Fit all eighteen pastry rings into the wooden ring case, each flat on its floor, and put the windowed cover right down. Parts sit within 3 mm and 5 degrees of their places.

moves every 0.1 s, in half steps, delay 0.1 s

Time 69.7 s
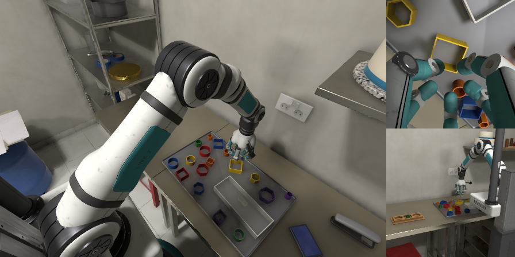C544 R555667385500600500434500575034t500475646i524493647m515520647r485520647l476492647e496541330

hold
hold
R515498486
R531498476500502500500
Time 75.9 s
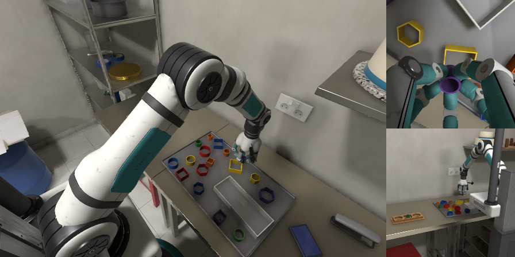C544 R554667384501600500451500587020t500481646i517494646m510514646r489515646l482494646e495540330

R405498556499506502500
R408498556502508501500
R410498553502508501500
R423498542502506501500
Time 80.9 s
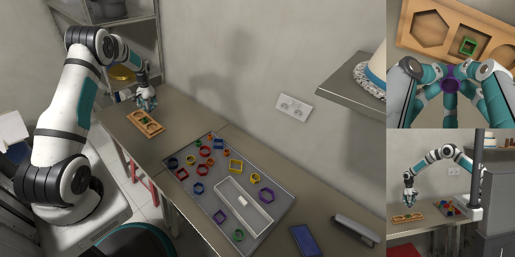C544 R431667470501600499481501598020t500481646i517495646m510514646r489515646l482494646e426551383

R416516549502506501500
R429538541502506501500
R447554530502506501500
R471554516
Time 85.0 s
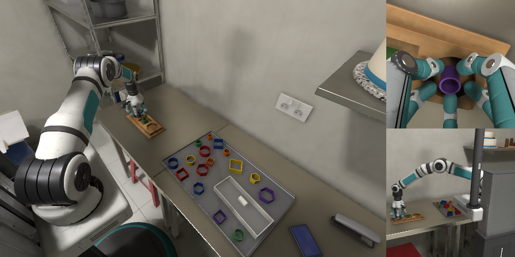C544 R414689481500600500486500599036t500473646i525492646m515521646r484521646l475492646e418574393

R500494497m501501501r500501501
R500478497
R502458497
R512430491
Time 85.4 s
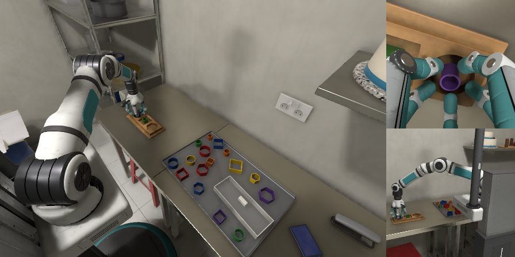C544 R414685481500600500486500599038t500473646i526492647m516522647r484522647l474491647e418571392

R523414482
R547416470500498500500
R571436459
R587462451498496499500
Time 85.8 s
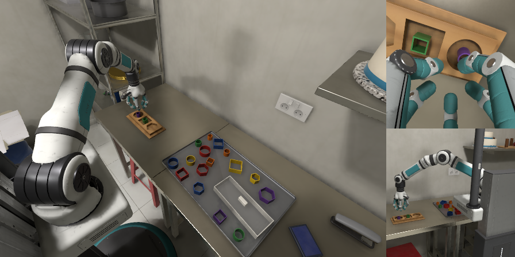C544 R424669476500600500485500599038t500473646i526492647m516522647r484522647l474491647e423556386

R594482445
R598494443500498500500
R598498443500498500500
R598498443498496499500
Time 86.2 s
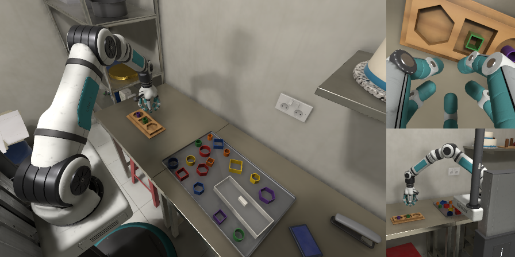C544 R445667464500600500483500598038t500473646i526492647m516522647r484522647l474491647e432547380

R596498445
R596498445500498500500
R598498443500498500500
R598496443500498500500
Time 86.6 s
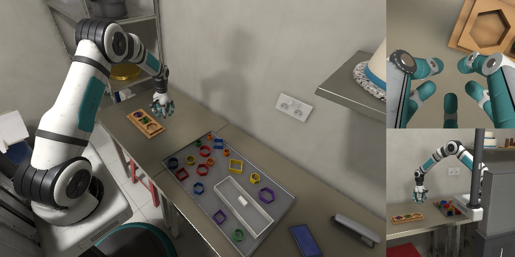C544 R466667453500600500481500598038t500473646i526492647m516522647r484522647l474491647e442543374

R596496442500496500500
R598498443
R598498443498498499500
R596498445498498499500
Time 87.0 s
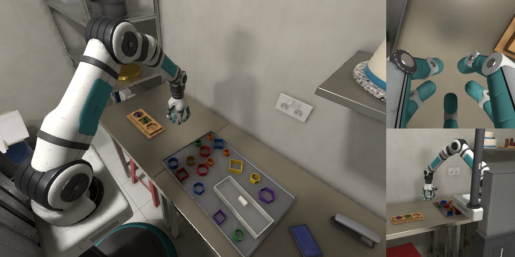C544 R487667441499600500478500598038t500473646i526492647m516522647r484522647l474491647e452541369

R596498445500496497500
R598498443
R598498443500498500500
R598498443500498500500
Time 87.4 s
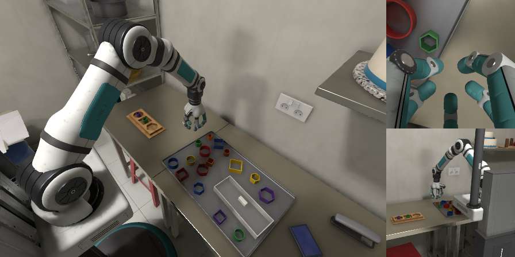C544 R508667429500600500476500597038t500473646i526492647m516522647r484522647l474491647e462541363

R598498443500498500500
R596498445501496498500
R596500445
R595506444498498499500
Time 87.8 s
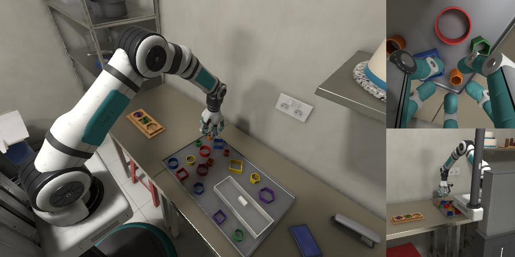C544 R530667417500600500474500597038t500473646i526492647m516522647r484522647l474491647e472544358

R591520446498498499500
R576546455
R557564468501498498500
R532562481
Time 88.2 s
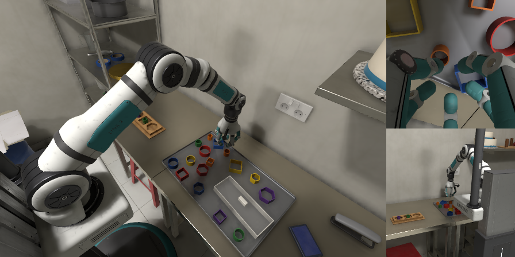C544 R546676408500600500473500596038t500473646i526492647m516522647r484522647l474491647e482554356

R512548491
R501524496
hold
R498496499500500500500
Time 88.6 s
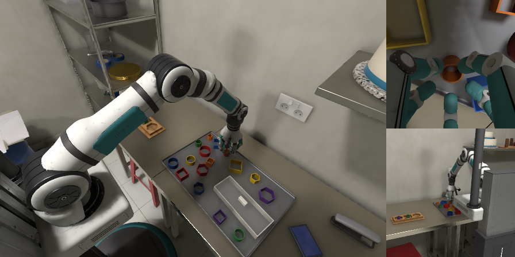C544 R548683407500600500472500596038t500473646i526492647m516522647r484522647l474491647e484558357

hold
hold
R498510499
R497522500
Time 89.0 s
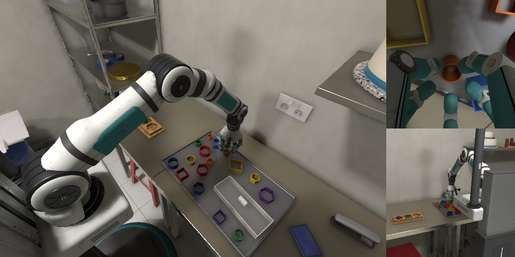C544 R548684407500600500472500596038t500473646i526492647m516522647r484522647l474491647e484558357

R497528500
R497526500
R498516499
hold
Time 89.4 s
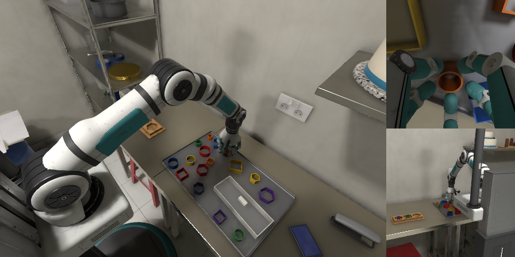C544 R547689408500600500472500596038t500473646i526492647m516522647r484522647l474491647e485562358

hold
hold
Rt500502501i496501500m498497500r502497500l504501500
Rt500504501i495502500m497495500r503495500l505502500
Rt500505500i495502500r503495500l505502500
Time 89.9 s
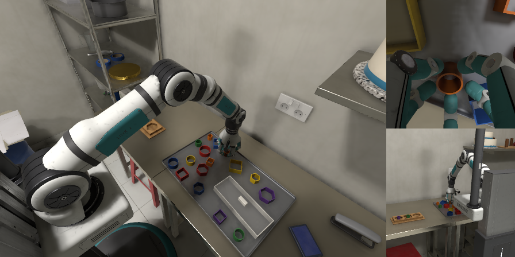C544 R547689408500600500472500596034t500475647i523492647m514520647r485520647l477492647e485562358

Rt500502499i497501499m498498499r502498499l503501499
Rt500505498i493502497m496494497r504494497l507502497
Rt500505498i492503496m495493496r505493496l508503496
R500488497t500505498
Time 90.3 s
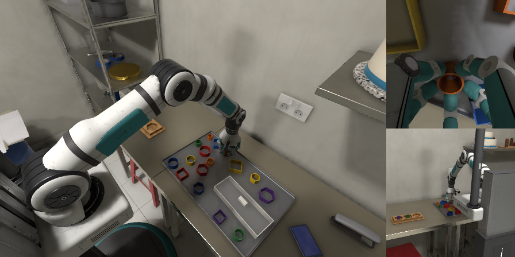C544 R547689408500600500472500596028t500478646i521493647m513517646r487517646l479493647e485562358

R498470499
R494444501r504495497
R485420506
R465414516500502500500
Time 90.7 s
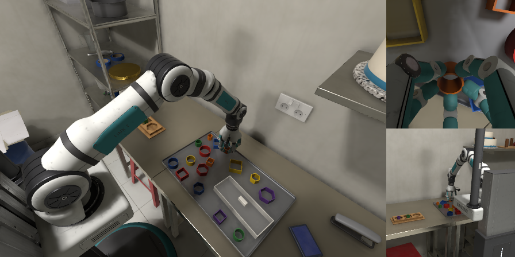C544 R546679408500600500472500596027t500478646i521493647m513517646r487517646l479493646e482555356

R443424529
R422448541500502500500
R410474547500502500500
R404490551499504502500
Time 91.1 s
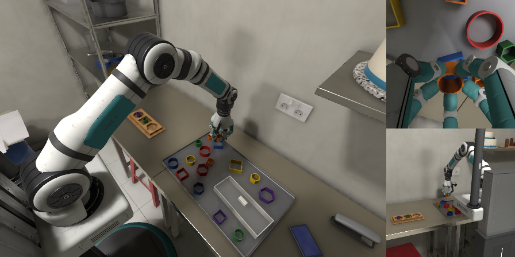C544 R531667417501600500474500597027t500478646i521493647m513517646r487517646l479493646e472544358

R403496552
R403498549502502501500
R403498549502502501500
R403496549500504500500
